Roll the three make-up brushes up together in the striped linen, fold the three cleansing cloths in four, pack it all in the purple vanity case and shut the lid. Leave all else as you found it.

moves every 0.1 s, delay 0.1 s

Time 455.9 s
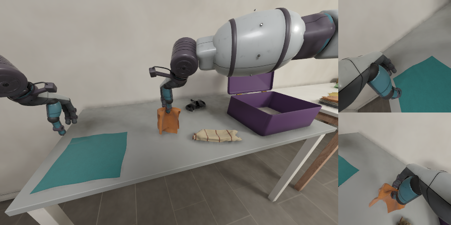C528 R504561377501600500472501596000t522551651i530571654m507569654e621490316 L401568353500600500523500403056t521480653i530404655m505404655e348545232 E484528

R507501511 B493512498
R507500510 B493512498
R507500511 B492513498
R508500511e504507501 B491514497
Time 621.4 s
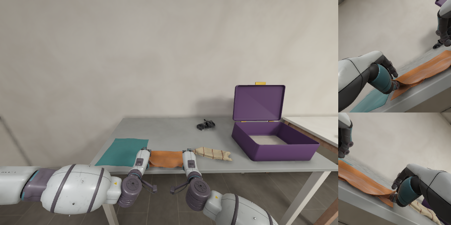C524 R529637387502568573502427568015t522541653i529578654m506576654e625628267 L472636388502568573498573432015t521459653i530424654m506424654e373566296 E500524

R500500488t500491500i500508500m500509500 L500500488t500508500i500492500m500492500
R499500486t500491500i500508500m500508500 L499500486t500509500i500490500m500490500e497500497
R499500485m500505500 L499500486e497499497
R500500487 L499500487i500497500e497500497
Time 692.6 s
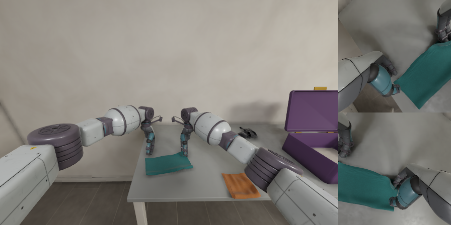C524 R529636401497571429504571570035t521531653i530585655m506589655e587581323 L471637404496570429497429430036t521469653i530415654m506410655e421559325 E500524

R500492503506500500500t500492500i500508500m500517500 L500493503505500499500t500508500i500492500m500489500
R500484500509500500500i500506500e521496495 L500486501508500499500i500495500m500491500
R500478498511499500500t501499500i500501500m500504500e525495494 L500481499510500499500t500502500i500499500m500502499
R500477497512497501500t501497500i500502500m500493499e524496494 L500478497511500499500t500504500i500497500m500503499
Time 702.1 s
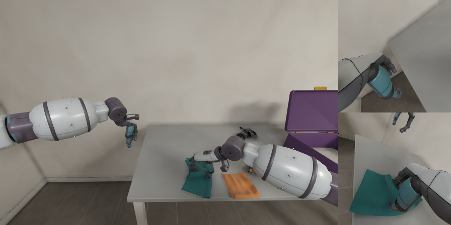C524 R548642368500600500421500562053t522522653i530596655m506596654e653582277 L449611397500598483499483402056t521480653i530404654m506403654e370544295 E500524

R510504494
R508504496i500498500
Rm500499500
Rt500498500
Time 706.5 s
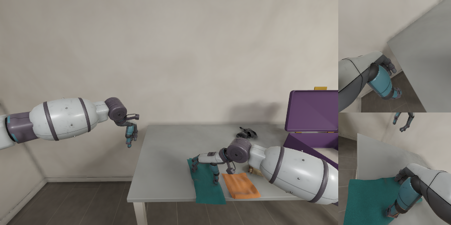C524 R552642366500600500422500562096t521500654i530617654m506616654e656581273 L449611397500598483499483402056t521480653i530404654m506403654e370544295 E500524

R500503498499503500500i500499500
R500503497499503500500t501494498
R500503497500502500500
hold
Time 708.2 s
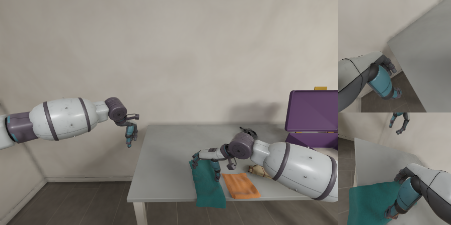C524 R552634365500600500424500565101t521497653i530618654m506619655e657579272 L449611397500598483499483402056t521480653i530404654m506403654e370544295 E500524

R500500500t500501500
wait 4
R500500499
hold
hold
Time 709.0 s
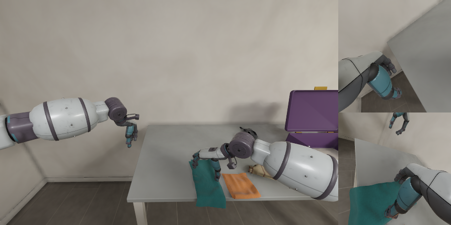C524 R552634364500600500424500565100t521498653i530618654m506619655e657578272 L449611397500598483499483402056t521480653i530404654m506403654e370544295 E500524

hold
R500498496502504502500t500503500i500495501m500497500
R501495491504507503500t500507500i500491501m500494500
R502492486506510505500t500510500i500489500m500491500
R502490483508513506500t500511500i500490500m500489500
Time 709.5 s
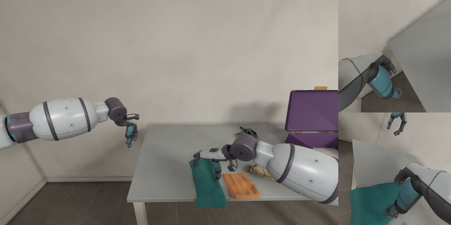C524 R552633363498600502428497569093t522501653i530613655m506616655e659578269 L449612397500598483499483402056t521480653i530404654m506403654e370544295 E500524

R502492481508514507500t500511500i500490500m500489500
R501494481509514507500t500511500i500490500m500489500
R501497481509513506500t500509500i500496500m500495500
R501498481510513506500t500502500i500496500m500495500
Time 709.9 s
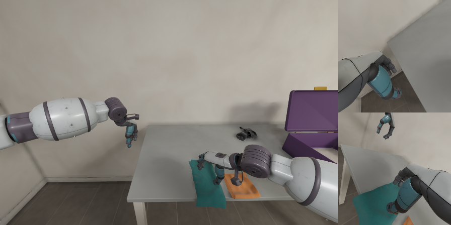C524 R552629356490598515444482581066t522514653i530600655m506602655e665578258 L449611397500598483499483402056t521480653i530404654m506403654e369544295 E500524

R501501480511513505500t500502500m500496500e507505475
R501503480512512504500i500497500m500498500
R500503480513511504500t500510499i500492499m500496499
R500504480513512504500t500501500i500500499m500499500
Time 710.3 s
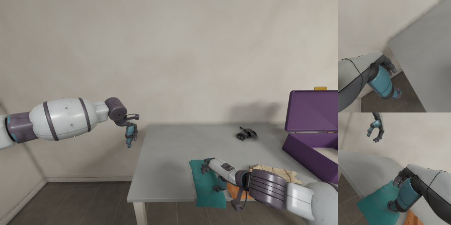C524 R553629349487594533462465585058t522519653i530596655m506597655e668580247 L449611397500598483499483402056t521480653i530404654m506403654e369544295 E500524

R500505481513512503500i500502500
R500506481513512503500m500501500
R501506481513512503500
R501508481513512503500
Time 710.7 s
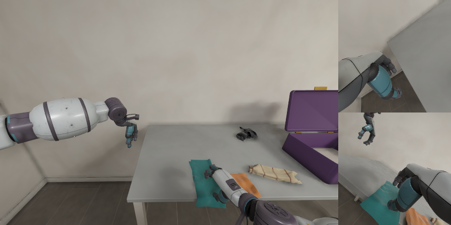C524 R553630341488585552479447582055t522520653i530596655m506596655e668589237 L449612397500598483499483402056t521480653i530404654m506403654e369544295 E500524

R500510480514511503500e490530481
R501513479515509502500
R501518480516508501500
R501523482516507500500
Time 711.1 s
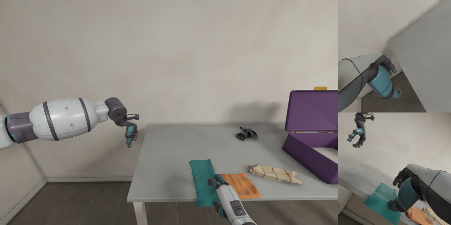C524 R553632333493572569494431572056t522520653i530596655m506597654e665600229 L449612397500598483499483402056t521480653i530404654m506403654e369544295 E500524

R500528489512505500500
R500531498508503499500e487522491
R500530507e489517499
R500527512501501500500e490514503
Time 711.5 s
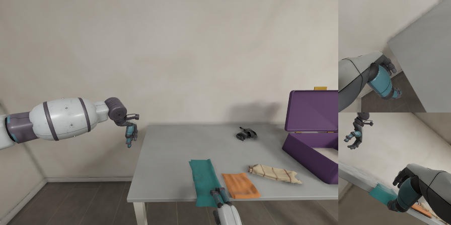C524 R554641329498558581499419558056t522520653i530596655m506597654e659611221 L449611397500598483499483402056t521480653i530404654m506403654e369544295 E500524

R500517516
R501508519
R500503519
R500501516
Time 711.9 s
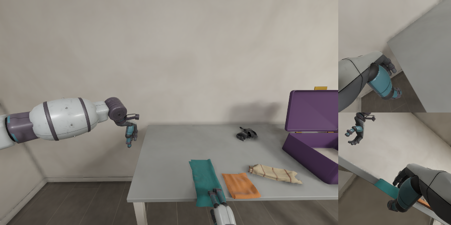C524 R554649335499557582499418557056t522520653i530596655m506597654e655616223 L449611397500598483499483402056t521480653i530404654m506403654e369544295 E500524

R500500509
hold
hold
hold
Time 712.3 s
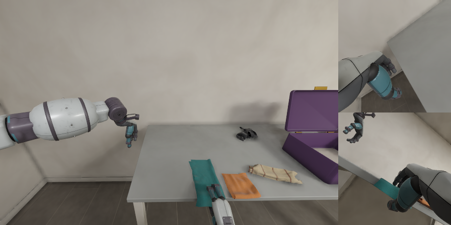C524 R554649339499557582499418557056t522520653i530596655m506597654e654617225 L449611397500598483499483402056t521480653i530404654m506403654e370544295 E500524

R500499499
R500497498
R500493498
R500489499
R500487500
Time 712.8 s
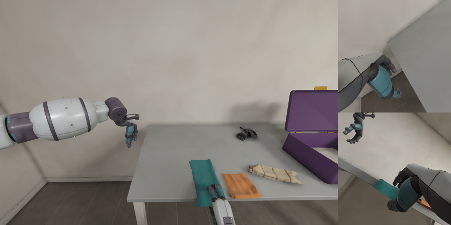C524 R554648339499557582499418557056t522520653i530596655m506597654e655616224 L449611397500598483499483402056t521480653i530404654m506403654e369544295 E500524

R501485501e504493505
R500484501e505492505
R500485500
R500487499
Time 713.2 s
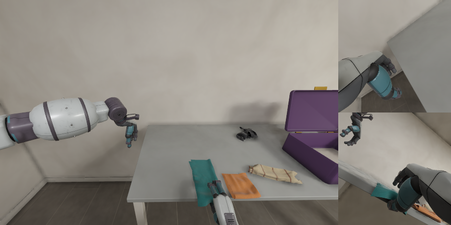C524 R554642339499557582499418557056t522520653i530596655m506597654e656614226 L449611397500598483499483402056t521480653i530404654m506403654e369544295 E500524

R500488500t500503500i500498500m500498500
R500492501t500501500i500499500m500499500
R500496500t500508499i500496499m500498499
Rt500501500i500499500m500499500
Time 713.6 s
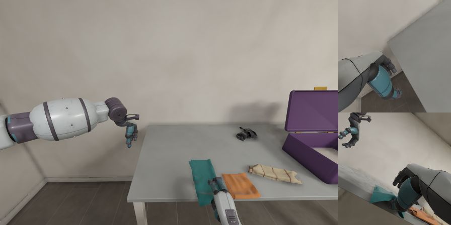C524 R554637339499557582499418557053t522521653i530595655m506595654e657612227 L449612397500598483499483402056t521480653i530404654m506403654e370544295 E500524

Rt500502500i500499500
Rt500508499i500495500m500497500
Rt500501500i500499500m500499500
R500500501t500502500i500497500m500496500
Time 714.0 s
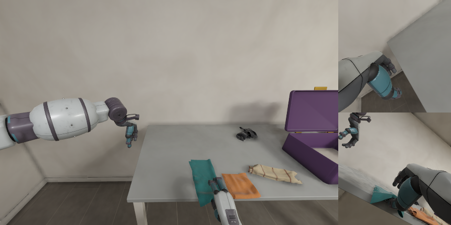C524 R554637339499557582499418557044t522528653i530591654m506593654e657612226 L449612397500598483499483402056t521480653i530404654m506403654e370544295 E500524

Ri500498500m500496500
Rt500499500i500501500m500499500
Rt501509498i500495499m500498499
Rt500500501i500499500m500499500
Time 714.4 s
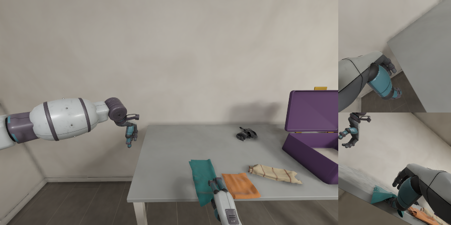C524 R554637339499557582499418557043t522527653i530590654m506590654e657612226 L449612397500598483499483402056t521480653i530404654m506403654e370544295 E500524

Rt500503500i500498500
Rt500508499i500494500m500496500
Rt500501500i500499500m500499500
R500501500t500501501i500497501m500496501
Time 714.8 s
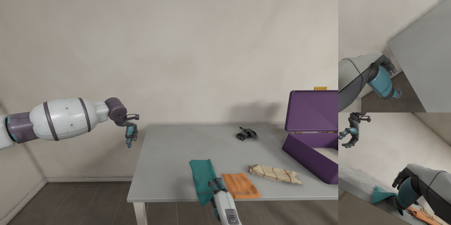C524 R554637339499557582499418557031t522534652i530585654m506587654e657612226 L449612397500598483499483402056t521480653i530404654m506403654e370544295 E500524

R500502500t499500501i500497501m500496501
R500502499t500503500m500495500
R500502499t500505500i500494500m500494500
R500502500t500504500i500494500m500495500
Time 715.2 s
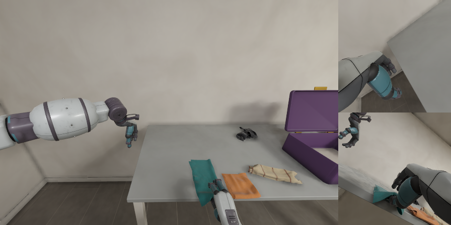C524 R554638339499557582499418557027t522535653i529582655m506583655e657613226 L449612397500598483499483402056t521480653i530404654m506403654e370544295 E500524

Rt500504500m500495500
Rt500504499i500495499m500498499
Rt501510497i500492497m500496498
Rt500501500i500496500m500497500
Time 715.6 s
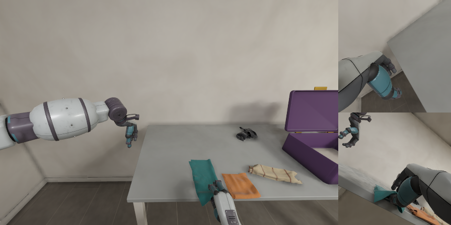C524 R554638339499557582499418557016t522540653i529575654m506577654e657613226 L449612397500598483499483402056t521480653i530404654m506403654e370544295 E500524

R500501499t499501501m500497501
Rm500497501
Rt500502500i500498500m500499500
Rt501512496i500490497m500496498
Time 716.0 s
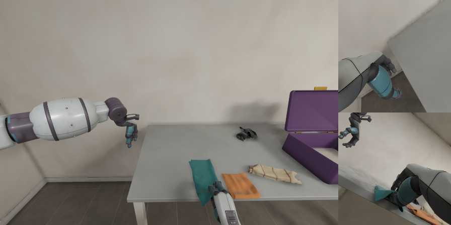C524 R554638339499557582499418557010t521542653i529572655m506573654e657613226 L449612397500598483499483402056t521480653i530404654m506403654e370544295 E500524

Rt500503500i500499500m500497500
Rt500501501i500498501m500496501
Rt500495502i500498501m500497501
Ri500494500m500495500
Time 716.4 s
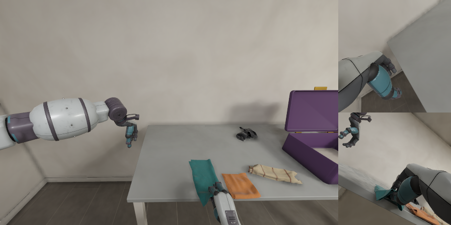C524 R554638339499557582499418557003t522546653i529569655m506570655e657613226 L449612397500598483499483402056t521480653i530404654m506403654e370544295 E500524

Ri500493499m500495500
Rm500495500
Rm500495500
Rt500509498i500495499m500498499
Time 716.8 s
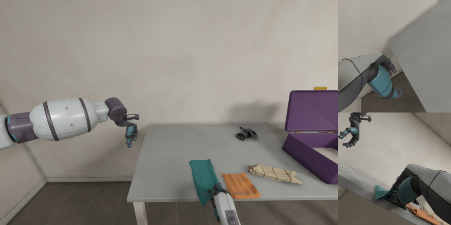C524 R554638339499557582499418557001t521542654i530562655m506564655e657613226 L449612397500598483499483402056t521480653i530404654m506403654e370544295 E500524

Rt502520494i500489496m500496497
Rt503529490i499483493m500493496
Rt503529489i498482492m500492496
hold
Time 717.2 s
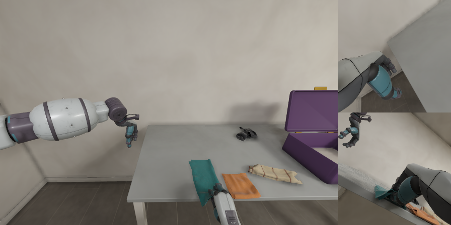C524 R554638339499557582499418557000t521544654i530562655m506562654e657613226 L449612397500598483499483402056t521480653i530404654m506403654e370544295 E500524

hold
Ri493489495
hold
Ri495488494
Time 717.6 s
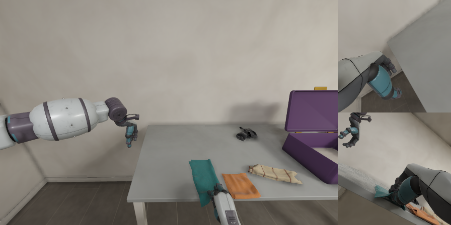C524 R554638339499557582499418557000t518545653i532558653m505562654e657613226 L449612397500598483499483402056t521480653i530404654m506403654e370544295 E500524

Ri499484493
Rt508528490
hold
hold
hold
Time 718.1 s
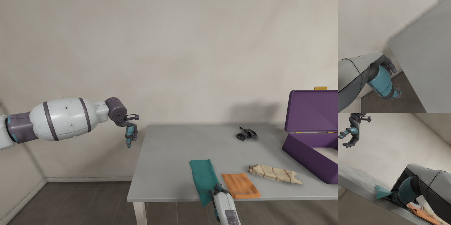C524 R554638339499557582499418557000t516545653i528560654m505563654e657613226 L449612397500598483499483402056t521480653i530404654m506403654e370544295 E500524

R500494502497500500500
R500488505493501500500
R500481508489501500500
R499479509487501500500e505488521
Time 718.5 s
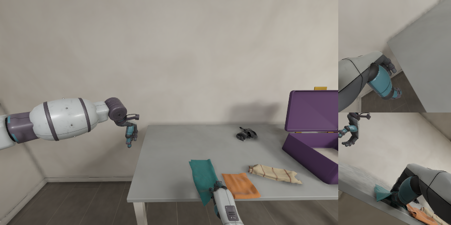C524 R554635340499563578500422563000t516545653i528560654m505563654e657612228 L449612397500598483499483402056t521480653i530404654m506403654e369544295 E500524

R499479510486500500500
R499483510486500500500
R500485511486500500500
R500487512486500500500
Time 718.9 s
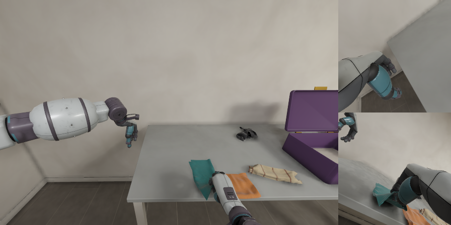C524 R553628344500577564500436577000t516545653i528560654m505563654e659607236 L449612397500598483499483402056t521480653i530404654m506403654e370544295 E500524

R500488513486500500500
R499489513486500500500
R500490514486500500500
R501491514486500500500e495490528
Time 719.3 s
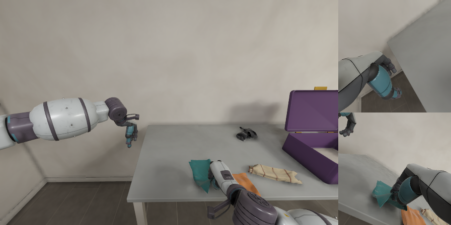C524 R553624348500588547499453588000t516546653i528560654m505563654e658604247 L449611397500598483499483402056t521480653i530404654m506403654e370544295 E500524

R501493515486500501500e494490527
R500494515486500501500e491492527
R500495514486500500500
R501496514486500500500
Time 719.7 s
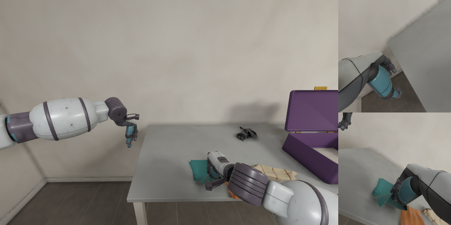C524 R553621354500596528500472596000t516546653i528560654m505563654e655600258 L449611397500598483499483402056t521480653i530404654m506403654e369544295 E500524

R500497515486500500500
R500497515485500500500
R500497515486500500500
R500498515486500500500
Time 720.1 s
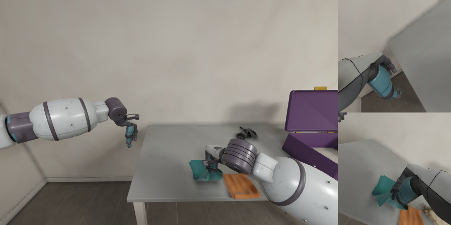C524 R553620359500600508499492600000t516546653i528560654m505563654e650598268 L449611397500598483499483402056t521480653i530404654m506403654e370544295 E500524

R500499515486500500500
R500499516486500500500
R500499516486500500500
R500501516486500500500
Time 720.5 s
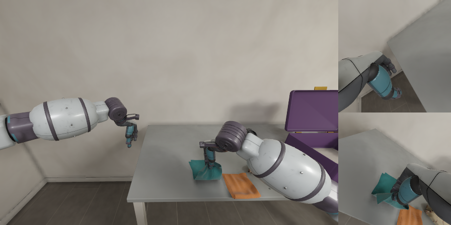C524 R553620365500599487499513599000t516546653i528560654m505563654e643597279 L449611397500598483499483402056t521480653i530404654m506403654e370544295 E500524

R501503516487501500500
R501504516487501500500
R500505517486500500500
R500507517486500500500e481493522
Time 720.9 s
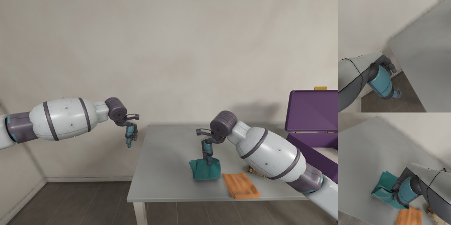C524 R554621370500594467500533594000t516546653i528560654m505563654e636596288 L449611397500598483499483402056t521480653i530404654m506403654e370544295 E500524

R500508517486500500500
R500508516487500500500
R500509516487500500500e482489521
R500510516487500500500e485482522
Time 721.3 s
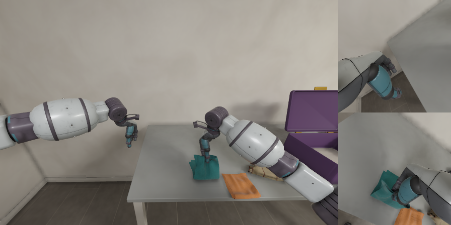C524 R554624377500586448500552586000t516546653i528560654m505563654e627594297 L449612397500598483499483402056t521480653i530404654m506403654e370544295 E500524

R500511516487500500500e485479522
R500513516487500500500e482482521
R500514516487500500500e478487519
R500516514488500500500e477489518
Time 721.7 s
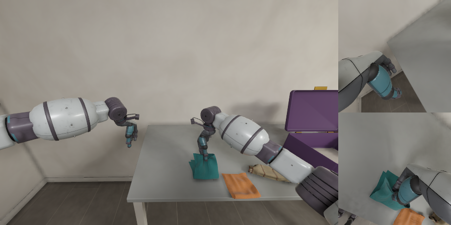C524 R554628383500573432500568573000t516546653i528560654m505563654e620586306 L449611397500598483499483402056t521480653i530404654m506403654e369544295 E500524

R500516513491500500500e481488516
R500515511493500500500e482492513
R501513508495500500500e485497509
R500510506497500500500
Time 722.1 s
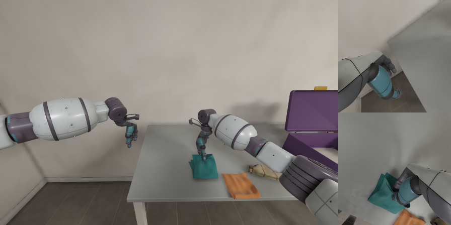C524 R554634387500563422500578563000t516546653i528560654m505563654e610582313 L449611397500598483499483402056t521480653i530404654m506403654e370544295 E500524

hold
R500502501500500500500
hold
hold
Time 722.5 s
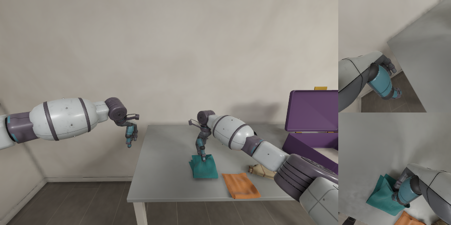C524 R554636389500561421500579561000t516546653i528560654m505563654e607582315 L449611397500598483499483402056t521480653i530404654m506403654e370544295 E500524

hold
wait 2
R498502499
R496504499
R494505498
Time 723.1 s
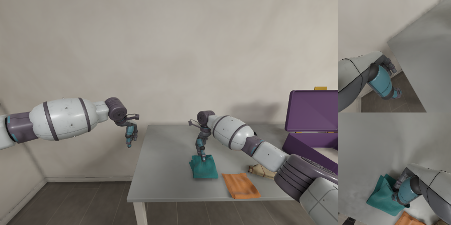C524 R553637388500562421500579562000t516546653i528560654m505563654e607582315 L449611397500598483499483402056t521480653i530404654m506403654e369544295 E500524

R495504498t508527490i501483493
Rt507520494i501490496m501497498
Rt506506498i502504500m501506499
Rt505496500i502513501m501511500
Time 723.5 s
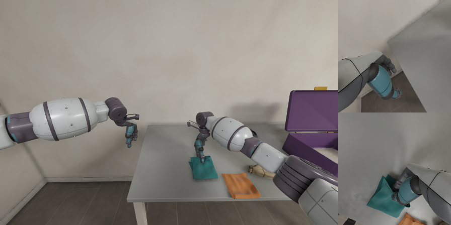C524 R552638388500562421500579562000t516546653i528561654m505564654e607583314 L449612397500598483499483402056t521480653i530404654m506403654e370544295 E500524

Rt505495500i501516500m501511500
Rt505493501i501515499m500508501
Rt501496500i500507499m500507501
Rt500499500i500501500
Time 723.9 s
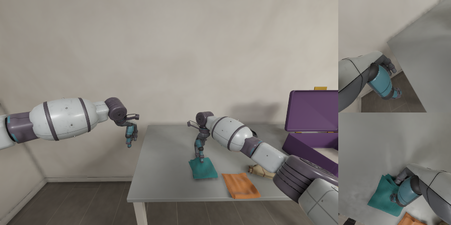C524 R552638388500562421500579562013t522541653i530576654m506573653e607583315 L449611397500598483499483402056t521480653i530404654m506403654e370544295 E500524

R500501500t499498500i500500501m500508501
R500500499i500501500m500510502
R500500498t500497500i500502500m500511502
R500499498t500496500i500504500m499513503
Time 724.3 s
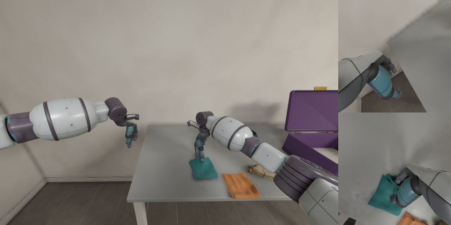C524 R552637388500562421500579562018t521539653i530577654m506576653e607583315 L449611397500598483499483402056t521480653i530404654m506403654e370544295 E500524

R500499498t500498500i500502500
R500500498t500496500i500504500m499513502
R500501499i500503500m500511502
Rm500510502
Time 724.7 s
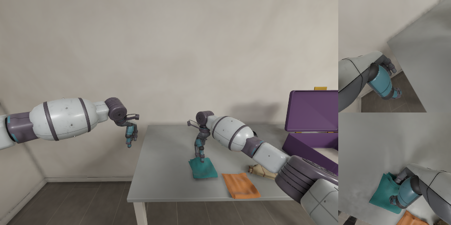C524 R552636387500562422500578562027t521535653i530581654m506583654e608583314 L449611397500598483499483402056t521480653i530404654m506403654e370544295 E500524

Rt500498500i500502500m500510502
R500502503500500500500t500497500i500503500m500511501
R500502507501500500500i500502500
R500502511503500500500
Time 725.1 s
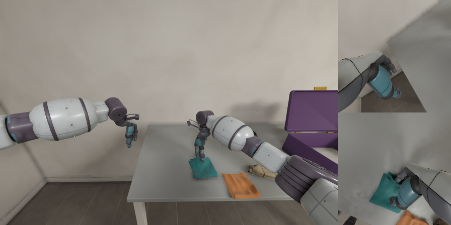C524 R552636388500563422500578563033t521532653i530585654m506586654e608583314 L449611397500598483499483402056t521480653i530404654m506403654e370544296 E500524

R501503513504499500500m500508502
R501503514504499500500
R500502513504500501500m500506502
R500502510503500501500
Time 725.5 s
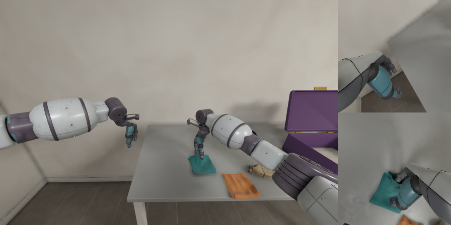C524 R552636393501567426500574567035t521531653i530585655m506588655e606581316 L449611397500598483499483402056t521480653i530404654m506403654e370544295 E500524

R501502508503500500500m500504501
hold
Rm499503501
Rm499502501
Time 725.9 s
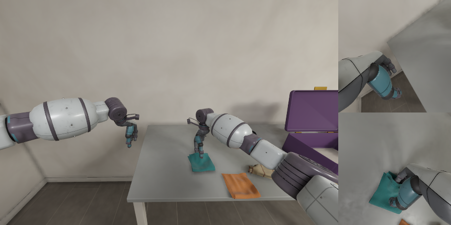C524 R552636395501570428500572570036t521531653i530585655m506588655e606581316 L449611397500598483499483402056t521480653i530404654m506403654e370544295 E500524

hold
Rt500499500i500501500
R500499500
R500497500m500502500
R500496501m500501500
R500495503m500499499
R500496506m500497499
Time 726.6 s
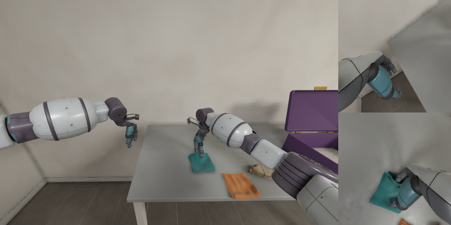C524 R552635395500570428500572570037t521530653i530586655m505590655e606580316 L449611397500598483499483402056t521480653i530404654m506403654e369544295 E500524

R499498510
R499500512
R500499513
R501498513
